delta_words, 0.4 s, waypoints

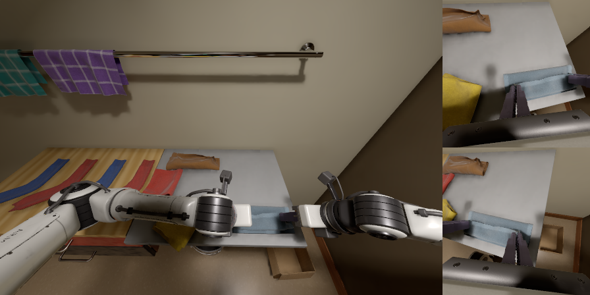R 211 497 209, -27 89 36, 96 25 9, 5. L 33 497 211, 18 91 37, 98 -16 -7, 4. Base. Head 0 42. Camera 1304, 0 67 74, 100 0 0

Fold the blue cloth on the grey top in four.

R right 1 up 4 away 17 tipaway 8 ccw 1 tipleft 3 open 2 L up 4 away 17 tipaway 8 open 2 B500500500
